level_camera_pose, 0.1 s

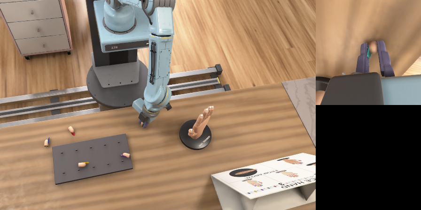R 54 1111 539, -19 96 -19, -68 1 73, 15. Base. Camera 1129, 9 87 49, 100 -10 0
R514778385481596481432501573015 B500500500

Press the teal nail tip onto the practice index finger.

R514778385481596481432501573000
